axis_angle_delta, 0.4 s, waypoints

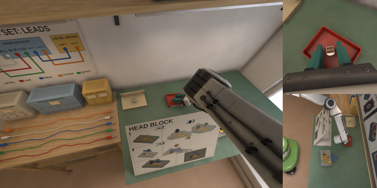R 890 -158 31, 56 44 -70, 62 -79 0, 34. Base. Camera 514 178 681, 58 -14 -80, -24 -97 0

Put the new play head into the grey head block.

position: 0.4 2.4 4.8; rotation: -0.10 0.23 -0.97 3.3
